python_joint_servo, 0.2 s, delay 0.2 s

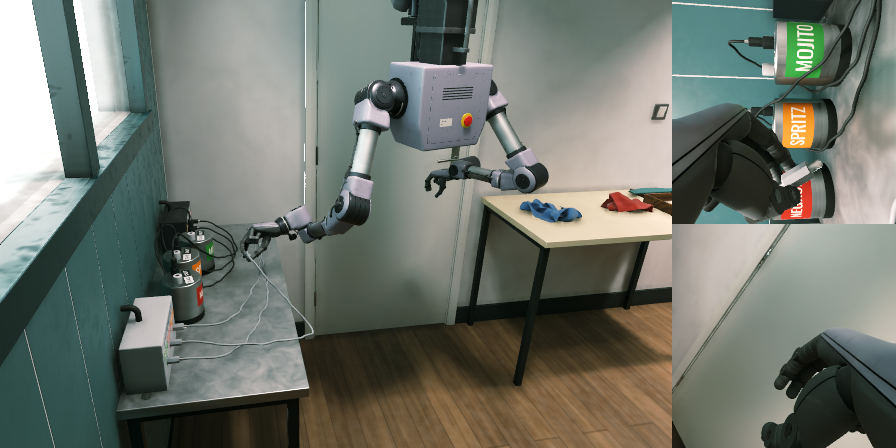R joints -46 11 134 6 -32 0, 290 -284 201, 32 1 -95, 94 14 32, 34, tips 15 22 124, 23 72 125, 5 71 125, -11 40 66, -27 37 60. L joints -25 23 85 -52 -75 62, 211 590 124, -44 67 -60, -70 -67 -23, 10, tips 14 -35 124, 22 -62 126, 5 -58 125, -12 -42 56, -28 -39 51. Torso joints 610. Base. Camera -1246 1112 878, 79 -47 -38, -50 -87 3
right.servo_j([-0.802, 0.197, 2.333, 0.100, -0.554, -0.003])
right.gripper.move(0.034)
right.move_thumb(0.015, 0.022, 0.124)
right.move_index(0.023, 0.072, 0.125)
right.move_middle(0.005, 0.071, 0.125)
right.move_ring(-0.011, 0.040, 0.066)
right.move_little(-0.027, 0.037, 0.060)
left.servo_j([-0.440, 0.398, 1.487, -0.899, -1.310, 1.083])
left.gripper.move(0.010)
left.move_thumb(0.014, -0.035, 0.124)
left.move_index(0.022, -0.062, 0.126)
left.move_middle(0.005, -0.058, 0.125)
left.move_ring(-0.012, -0.042, 0.056)
left.move_little(-0.028, -0.039, 0.051)
torso.move(0.610)
base.move(0.000, 0.000, 0.000)

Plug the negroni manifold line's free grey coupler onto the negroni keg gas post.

right.servo_j([-0.801, 0.195, 2.333, 0.099, -0.554, -0.004])
right.move_index(0.022, 0.072, 0.125)
right.move_middle(0.005, 0.072, 0.125)
left.servo_j([-0.654, 0.498, 1.591, -1.018, -1.350, 1.021])
left.gripper.move(0.000)
left.move_thumb(0.019, -0.064, 0.111)
left.move_index(0.021, -0.044, 0.120)
left.move_middle(0.005, -0.045, 0.118)
left.move_little(-0.027, -0.039, 0.051)
